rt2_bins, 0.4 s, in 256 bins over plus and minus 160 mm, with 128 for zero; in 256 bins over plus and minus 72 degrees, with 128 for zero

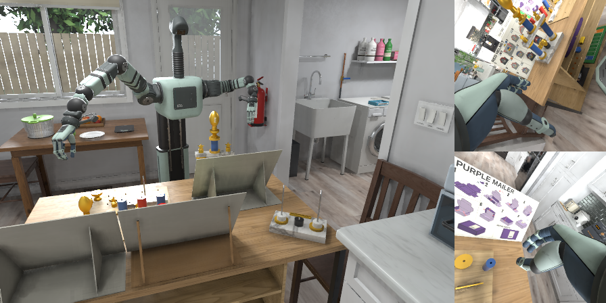R 495 -653 1108, 18 4 -98, 56 -82 7, 20, tips 12 23 105, 20 56 105, 5 55 105, -8 34 56. L 218 402 1047, 0 1 -100, -77 64 0, 81, tips 13 10 103, 18 -89 104, 3 -90 105, -11 -90 102. Base. Camera 1685 -707 1507, -79 51 -34, 54 84 1

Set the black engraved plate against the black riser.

0 124 136 58 125 135 153 191 128 128 128 128 128 128 128 128 128 128 128 128 128 127 128 128 128 128 0 128 128 128 128 128 128 128 128 128 128 128 128 128 128 128
